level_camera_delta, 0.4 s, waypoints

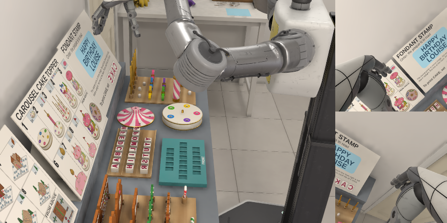R -53 438 1757, 1 100 -1, -98 1 19, 104, tips 9 -10 133, 25 112 135, 7 113 135, -11 113 131. L -137 443 1213, 1 100 -1, 98 -1 -19, 104, tips 9 10 133, 25 -112 135, 6 -113 135, -11 -113 131. Base. Camera 1768, 2 51 86, 100 -3 0

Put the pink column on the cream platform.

R505494489501500501500 L505498490501500501500 B423544575
